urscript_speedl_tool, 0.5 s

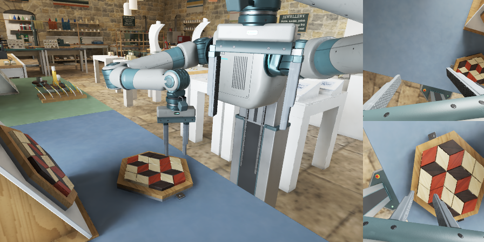R -13 393 788, 0 100 0, -99 0 -13, 53. L 129 143 448, 0 100 0, -87 0 49, 128. Base. Camera 458, 1 33 94, 100 -2 0

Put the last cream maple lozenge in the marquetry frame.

speedl(in_tool([0.044, 0.061, -0.197, 0.00, 0.01, 0.00]), a=5) # right
rq_move(0) # right
speedl(in_tool([0.000, 0.000, 0.000, 0.00, 0.00, 0.00]), a=5) # left
rq_move(0) # left
set_base([0.000, 0.000, 0.000])
